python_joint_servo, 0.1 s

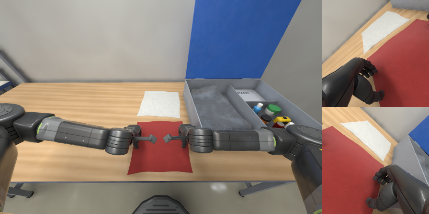R joints 76 42 -89 132 33 -90 89, 409 -108 27, 2 0 -100, 100 1 2, 51, tips 15 14 124, 21 80 125, 4 80 125, -13 81 122, -28 83 109. L joints 93 41 -108 133 37 -83 102, 403 117 27, 1 1 -100, -100 -1 -1, 51, tips 15 -14 124, 21 -80 125, 4 -80 126, -12 -81 122, -27 -82 109. Torso joints 234. Base. Head 0 38. Camera 127 0 527, 72 0 -69, 0 -100 0
right.servo_j([1.323, 0.730, -1.557, 2.302, 0.573, -1.572, 1.552])
right.gripper.move(0.051)
right.move_thumb(0.015, 0.014, 0.124)
right.move_index(0.021, 0.080, 0.125)
right.move_middle(0.004, 0.080, 0.125)
right.move_ring(-0.013, 0.081, 0.122)
right.move_little(-0.028, 0.083, 0.109)
left.servo_j([1.631, 0.715, -1.889, 2.326, 0.649, -1.450, 1.777])
left.gripper.move(0.051)
left.move_thumb(0.015, -0.014, 0.124)
left.move_index(0.021, -0.080, 0.125)
left.move_middle(0.004, -0.080, 0.126)
left.move_ring(-0.012, -0.081, 0.122)
left.move_little(-0.027, -0.082, 0.109)
torso.move(0.234)
base.move(0.000, 0.000, 0.000)
head.move(0.001, 0.665)

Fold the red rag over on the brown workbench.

right.servo_j([1.316, 0.731, -1.561, 2.301, 0.562, -1.568, 1.554])
right.gripper.move(0.052)
right.move_thumb(0.015, 0.013, 0.124)
left.servo_j([1.622, 0.714, -1.893, 2.320, 0.638, -1.446, 1.778])
left.move_little(-0.027, -0.083, 0.109)
head.move(0.003, 0.664)
